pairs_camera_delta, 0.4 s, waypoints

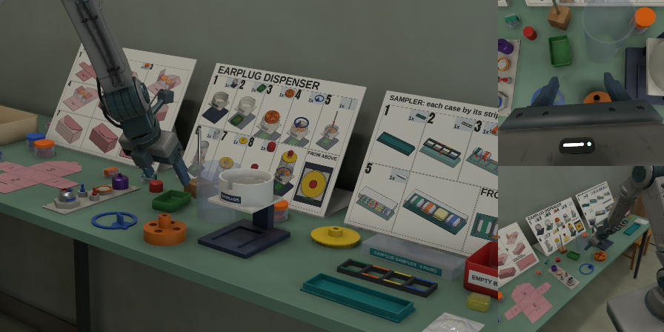R -167 18 1680, 26 62 74, 87 18 -46, 78. Camera 623, 3 -96 -29

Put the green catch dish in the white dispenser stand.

position x=-30 y=+8 z=+65 rotation rx=-2.1 ry=-3.5 rz=-1.0
